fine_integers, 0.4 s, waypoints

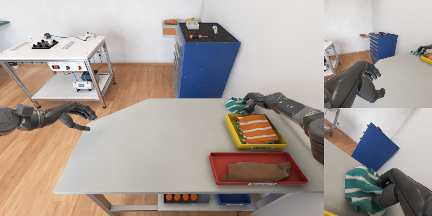R 712 -481 21, 27 -1 -96, 96 -4 27, 18, tips 15 28 125, 21 62 126, 4 61 126, -12 61 122, -28 67 109. L 458 272 171, 4 -65 -76, -98 14 -17, 35, tips 15 -22 125, 21 -72 125, 4 -72 125, -12 -73 122, -27 -75 109. Base. Head 0 40. Camera 102 1 574, 73 0 -68, 0 -100 0
71220,-48107,2074,21104,20309,2850,1792,1514,2849,12463,2131,6152,12629,387,6129,12590,-1238,6114,12158,-2756,6655,10942,45832,27179,17057,16539,-20265,7875,3549,1506,-2160,12452,2113,-7219,12542,423,-7199,12532,-1223,-7255,12195,-2720,-7501,10930,0,0,0,9,6966

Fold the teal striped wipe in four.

71064,-48047,1657,21100,20323,2847,0,1515,3703,12471,2145,4980,12523,384,5245,12559,-1240,5217,12166,-2756,5735,10943,45821,27183,17067,16534,-20258,7878,3559,1517,-2137,12454,2110,-7224,12540,426,-7204,12528,-1221,-7259,12192,-2715,-7518,10929,-5,1,1,9,6972
